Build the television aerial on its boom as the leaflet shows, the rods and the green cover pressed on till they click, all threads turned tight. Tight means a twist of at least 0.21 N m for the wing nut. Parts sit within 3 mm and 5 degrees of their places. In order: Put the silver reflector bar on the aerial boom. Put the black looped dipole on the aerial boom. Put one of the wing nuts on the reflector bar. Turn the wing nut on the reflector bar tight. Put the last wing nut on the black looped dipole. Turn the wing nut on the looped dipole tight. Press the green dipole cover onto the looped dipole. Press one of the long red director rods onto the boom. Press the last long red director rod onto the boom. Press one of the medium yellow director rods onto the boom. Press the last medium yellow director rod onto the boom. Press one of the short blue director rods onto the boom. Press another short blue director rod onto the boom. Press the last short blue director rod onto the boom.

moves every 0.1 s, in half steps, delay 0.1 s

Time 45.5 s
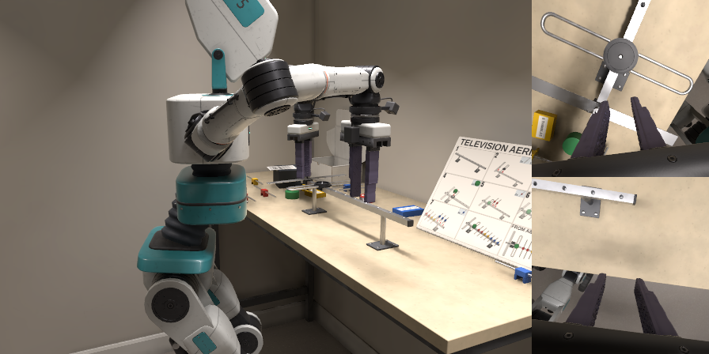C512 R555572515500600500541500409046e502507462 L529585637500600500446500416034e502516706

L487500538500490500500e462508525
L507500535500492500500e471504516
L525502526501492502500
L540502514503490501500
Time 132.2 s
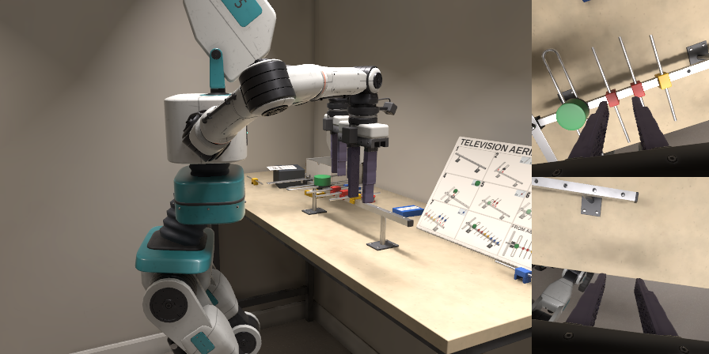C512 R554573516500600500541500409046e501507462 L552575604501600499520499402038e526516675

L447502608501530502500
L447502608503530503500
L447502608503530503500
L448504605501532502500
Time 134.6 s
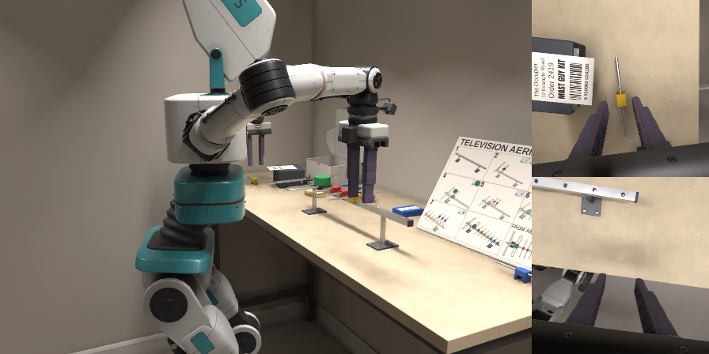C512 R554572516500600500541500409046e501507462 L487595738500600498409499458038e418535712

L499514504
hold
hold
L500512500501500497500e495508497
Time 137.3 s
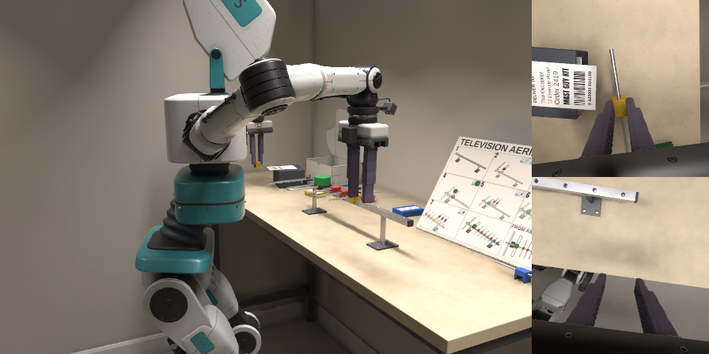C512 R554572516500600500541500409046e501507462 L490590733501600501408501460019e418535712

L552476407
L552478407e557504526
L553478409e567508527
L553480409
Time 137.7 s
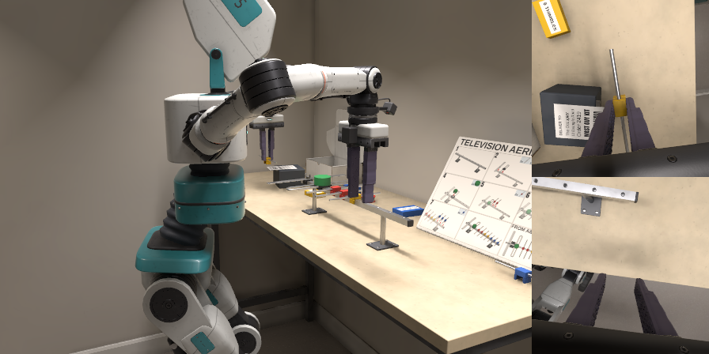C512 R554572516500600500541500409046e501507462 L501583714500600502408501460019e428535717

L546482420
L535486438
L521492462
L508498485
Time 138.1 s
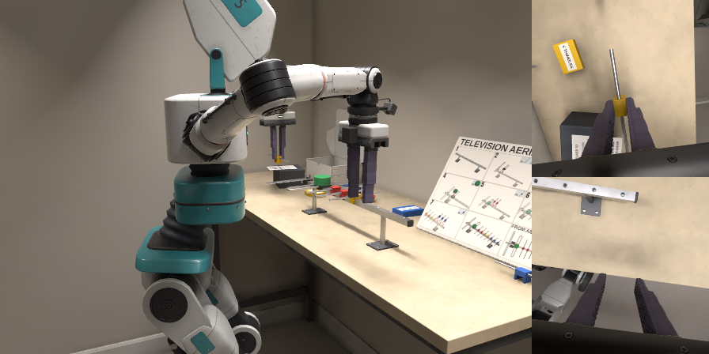C512 R554572516500600500541500409046e501507462 L511579697500600501408501460019e443535721

hold
hold
hold
B500500499
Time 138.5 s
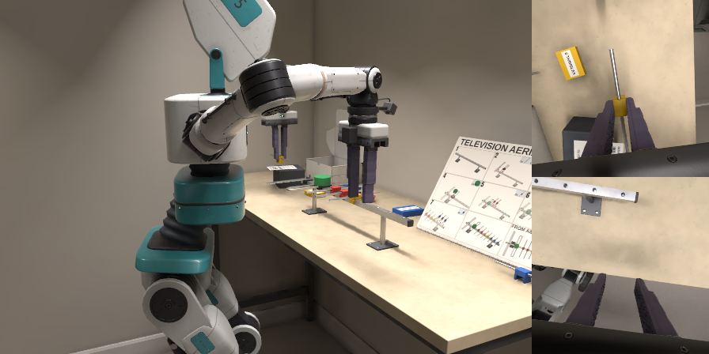C512 R554572516500600500541500409046e501507462 L512579695501600501408501460019e445534721

B500500490
B500500474
R499500498 L501498497 B500500457
L503498497 B500500444
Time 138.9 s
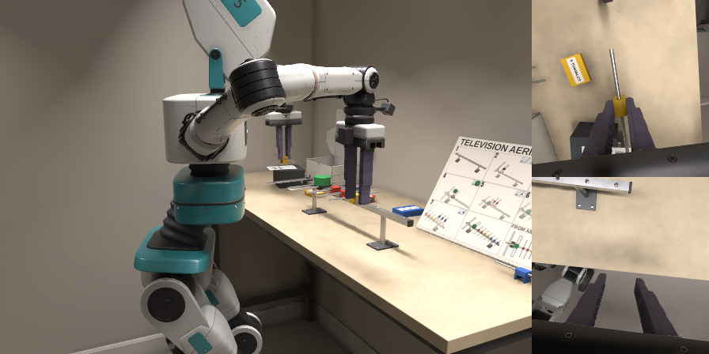C512 R550572510500600500536500407046e497507460 L517579692501600501406501465019e450534721

R499500498 B500500439
B500500440
B500500448
B500500462
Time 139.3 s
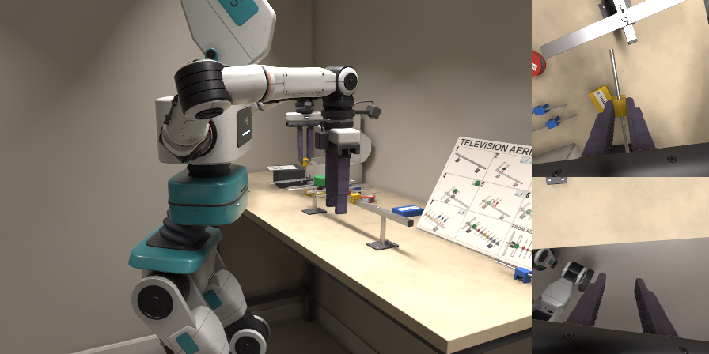C512 R535572493500600500519500402046e474507454 L536579677501600501402501482019e475534719

B500500480
R501500502 L499502503
hold
R501500502 L499500503
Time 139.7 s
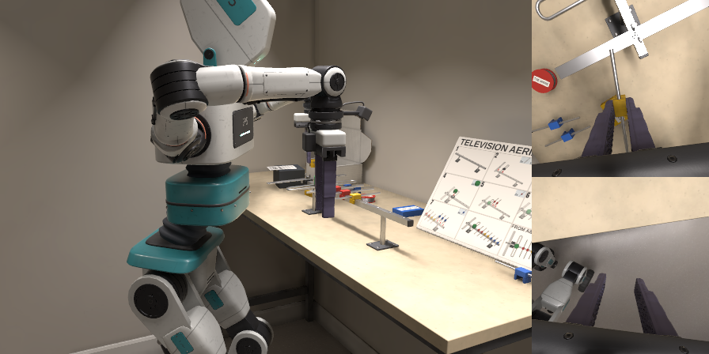C512 R530572489500600500514500401046e464507452 L541579673501600501401501487019e485534717

hold
hold
L501500497500498500500
L506496479500490500500
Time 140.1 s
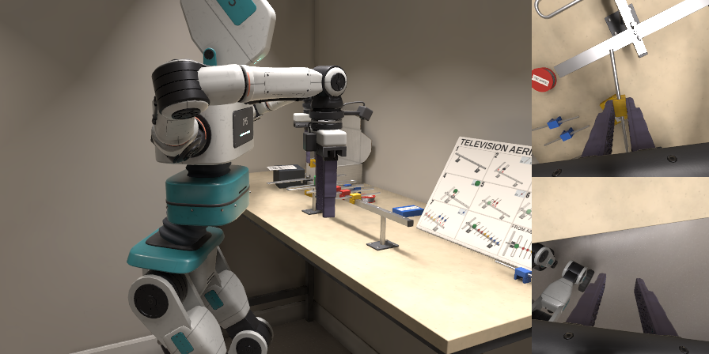C512 R530572489500600500514500401046e465507452 L540579673501600501401501487019e484534717

L511488455500478500500
L520482426500462500500
L527478403498450501500
L530476391498444501500
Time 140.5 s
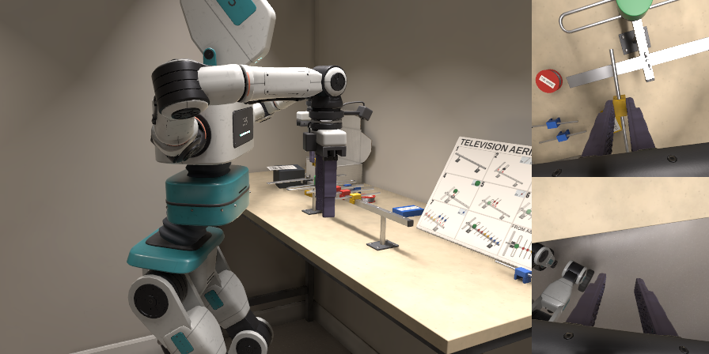C512 R530572489500600500514500401046e465507452 L544576661501600501406501466019e494534715

L529476390498442501500
L529480390498442501500e606484436
L529486390498442501500e592472433
L531492389497442499500e581466425
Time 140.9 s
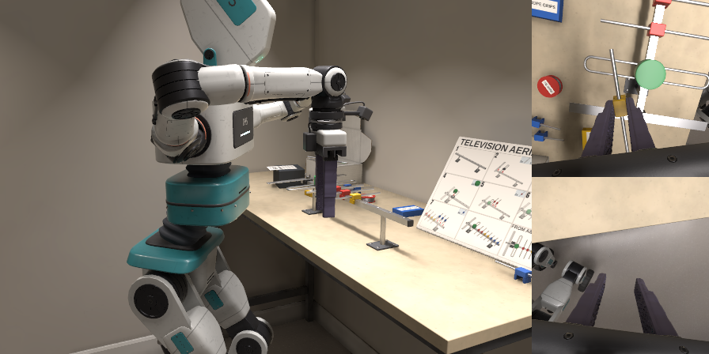C512 R530573489500600500514500401046e465507452 L550572637500600501429500430019e520532703

L531498389497442499500e570460423
L531502389497442499500e561460417
L531506389497442499500
L531510389497442499500
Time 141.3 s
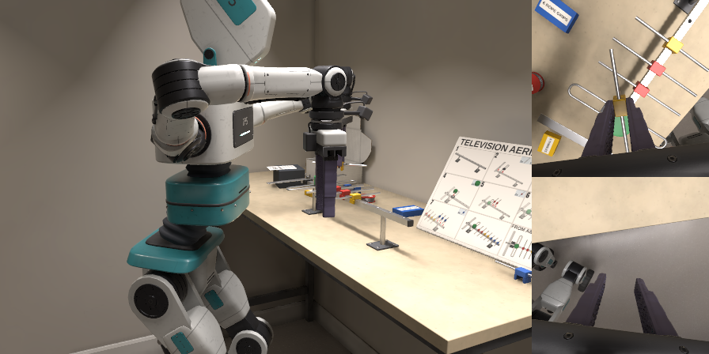C512 R530573489500600500514500401046e465507452 L557571613500600501465501406019e537524685

L531512389497442499500
L529514390497442499500
L530516391497442499500
L531524393497444499500e521494403
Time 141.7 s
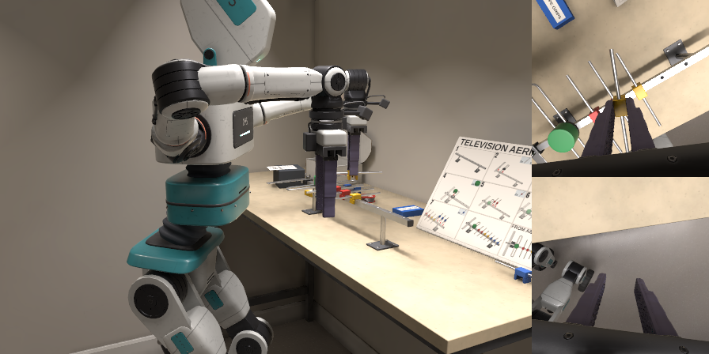C512 R530572489500600500514500401046e465507452 L563574588500600501508501400019e547521663

L529534400497448499500
L522542432497464499500
L512544465497480499500
L507530489
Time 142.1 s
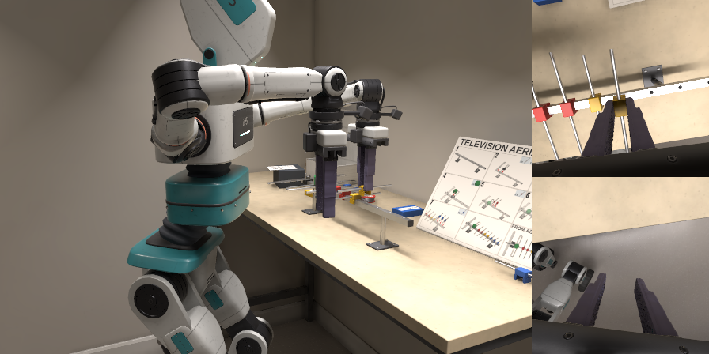C512 R530573489500600500514500401046e465507452 L568581570499600501539501408019e551521643

hold
hold
hold
L500502500
L500506500501498497500
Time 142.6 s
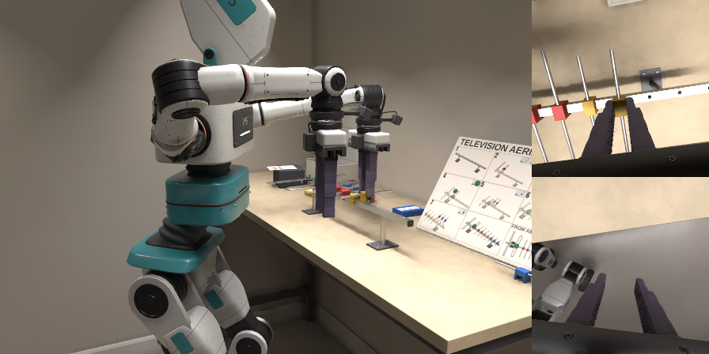C512 R530572489500600500514500401046e465507452 L569584570500600500541500409019e551523643

L501510502
L501512502
L500512500
L500512500
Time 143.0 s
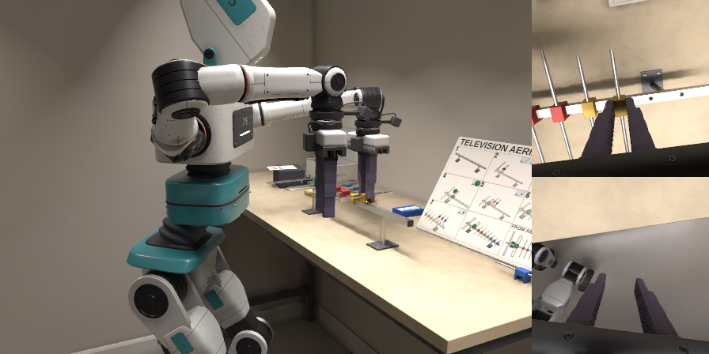C512 R530572489500600500514500401046e465507452 L569586570501600500542500409019e551524643

L500512500
L500510500
L500510500
L500512500
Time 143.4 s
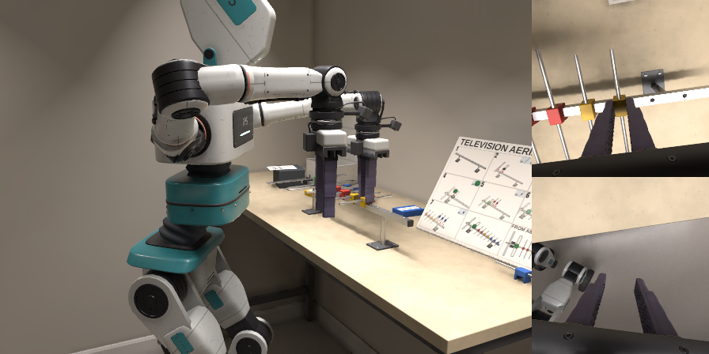C512 R530572489500600500514500401046e465507452 L568588570501600500542500409019e551525643

L500516500
L500520500
L500526500
L500528500
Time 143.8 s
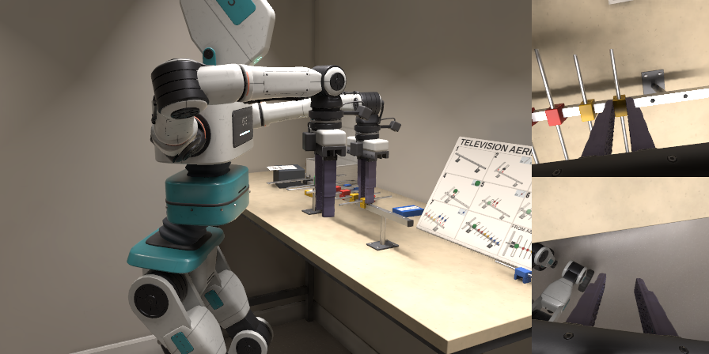C512 R530572489500600500514500401046e465507452 L568588570501600500542500409019e551526643

L502502499
hold
hold
hold
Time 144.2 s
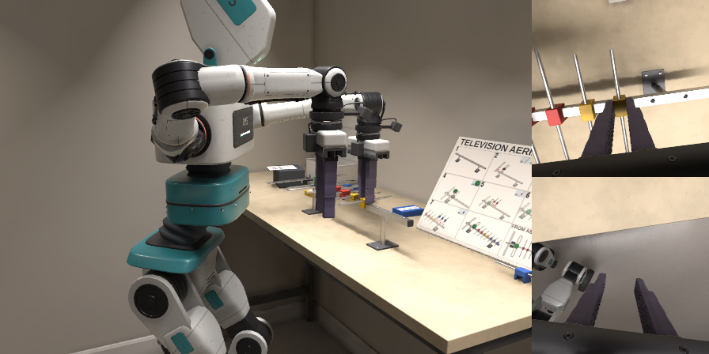C512 R530573489500600500514500401046e465507452 L568588570500600500542500409019e551526643

hold
hold
L502502499499500498515
L500502500
hold
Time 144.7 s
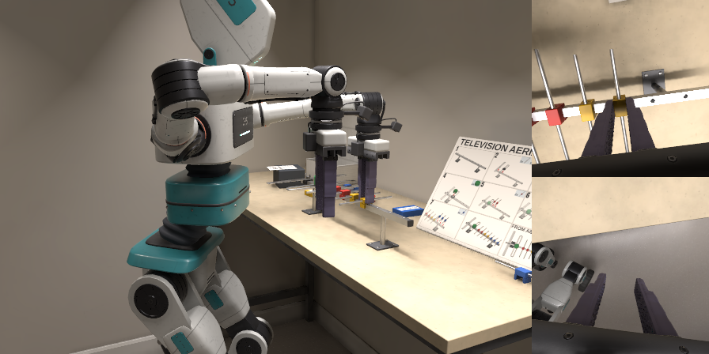C512 R530572489500600500514500401046e465507452 L568588570500600500542500409019e551526643

hold
hold
L501484502
L501462504
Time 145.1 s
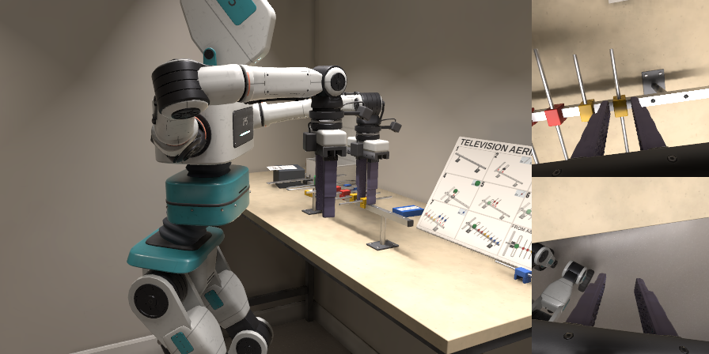C512 R530572489500600500514500401046e465507452 L568589570501600500542500409034e551526643

L504450526500502500500
L507448561
L512464591500502500500
L516486608500504500500e481496597
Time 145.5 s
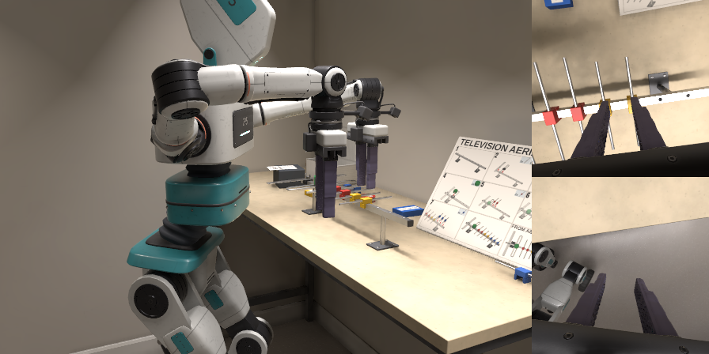C512 R530572489500600500514500401046e465507452 L570578579501600500541499409034e550522649

L514504615
L515510617503504501500
L515510617
L514510615500504500500
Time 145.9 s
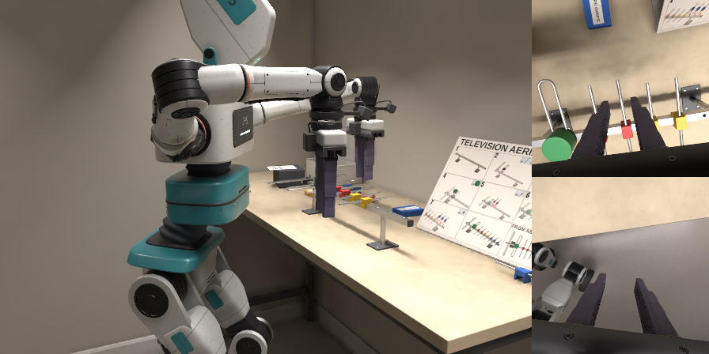C512 R530572489500600500514500401046e465507452 L573579604501600500538500407034e545523670

L516508615500504500500
L517508617e448506574
L516510615503502501500
L514512615502504499500
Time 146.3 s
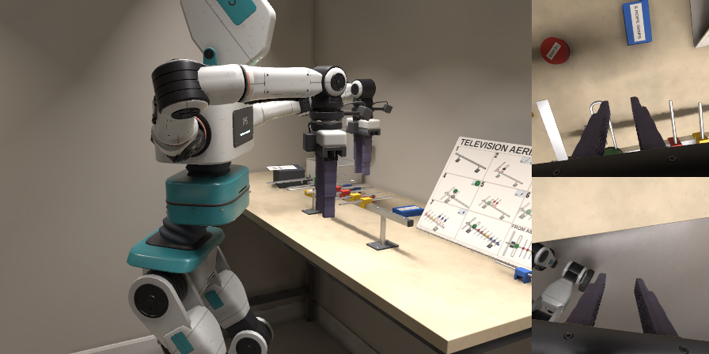C512 R530573489500600500514500401046e465507452 L577581629501600499536499407034e535527688

L514516615502504499500
L516522615
L515526613500502500500
L515528613500504500500
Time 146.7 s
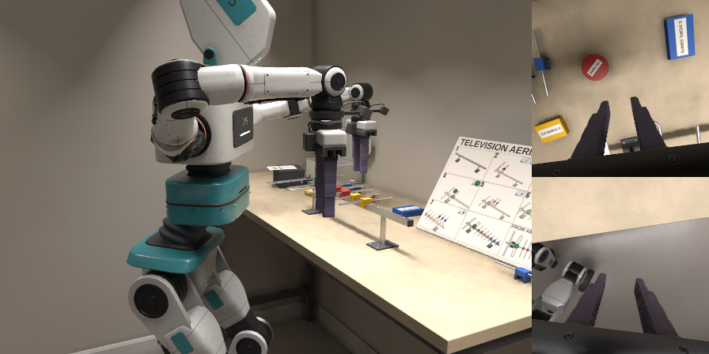C512 R530572489500600500514500401046e465507452 L580585654501600499533499406034e523530700

L515528613502504499500
L515530613
L515532611502504499500
L515534611e478504511
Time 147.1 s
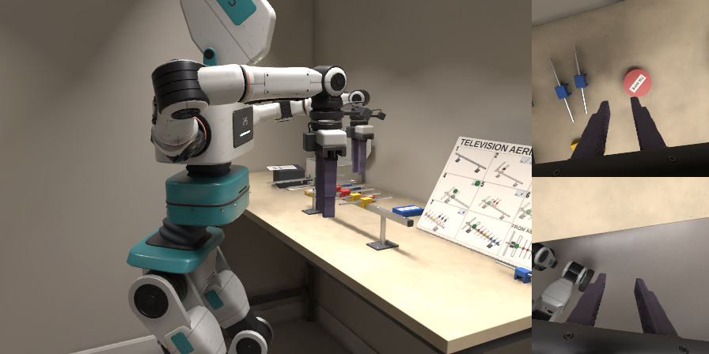C512 R530572489500600500514500401046e465507452 L583591679501600499531499405034e514534707

L511536593502502499500e485498507
L510534562502502499500e493502504
L506524532
L502510512
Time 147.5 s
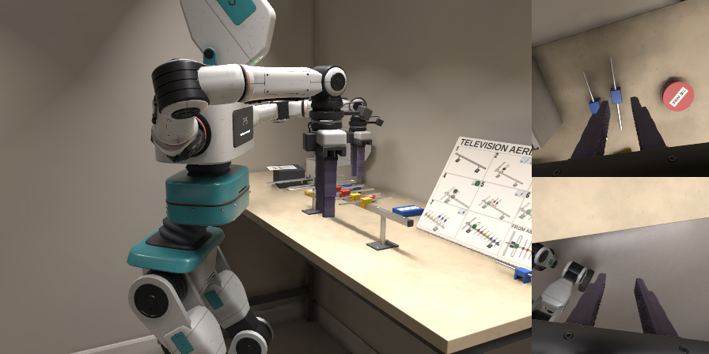C512 R530572489500600500514500401046e465507452 L585599696501600499529499404034e511534709

hold
hold
L500502500500500500495
L500512500500502500500
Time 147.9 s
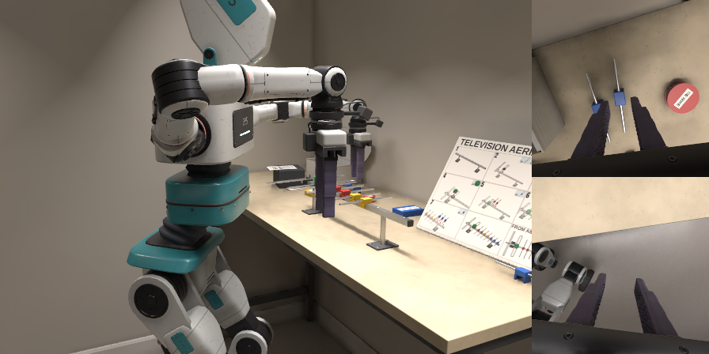C512 R530572489500600500514500401046e465507452 L585599697501600500529500404034e511535709

L500524500
L500536500501502502500
L500544500501502502500
L500540500
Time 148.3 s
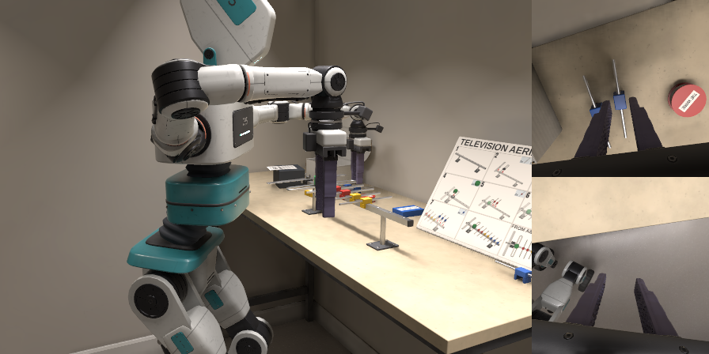C512 R530572489500600500514500401046e465507452 L585605697500600500527500404029e511536708

L500528500
L500514500
hold
hold
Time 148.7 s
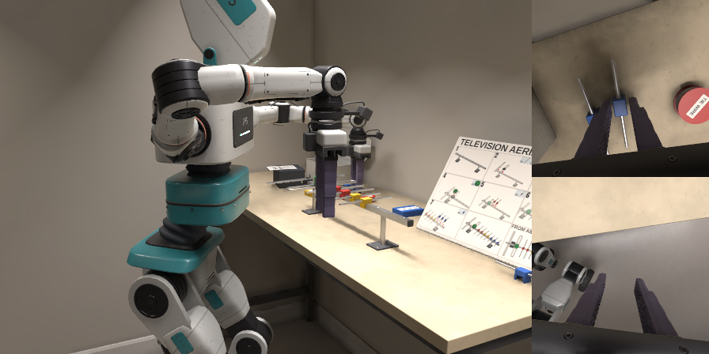C512 R530572489500600500514500401046e465507452 L585610697500600500527500404029e511537708

hold
L500500500500500500471
hold
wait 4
L501486497
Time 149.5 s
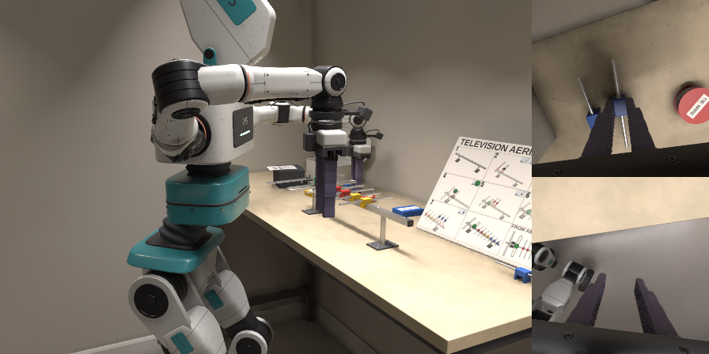C512 R530572489500600500514500401046e465507452 L585611697500600500527500404019e511537708

L501464497
L499436485
L497414463
L494408437500498500500
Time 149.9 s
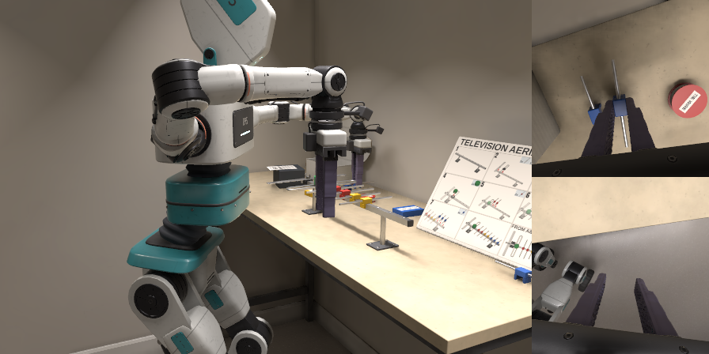C512 R530572489500600500514500401046e465507452 L586603696500600500527500404019e511536708

L493420414
L490436398499496503500e528482483
L490450390499496503500e536478476
L492464383e543480469
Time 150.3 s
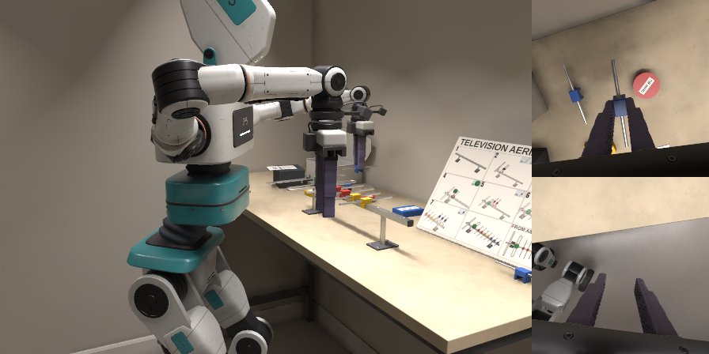C512 R530572489500600500514500401046e465506452 L584585678501600500529500404019e515532706

L490476379498496501500
L490482379498496501500
L488486380498496501500
L490488377498496501500
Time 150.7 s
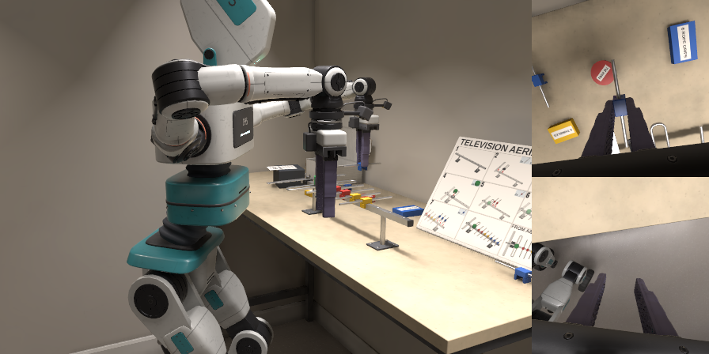C512 R530572489500600500514500401046e465507452 L582579653500600500532500405019e525529698

L490488377e550478442
L490490377498496501500e552480433
L490492377e550486427
L490496379500496500500e548488419
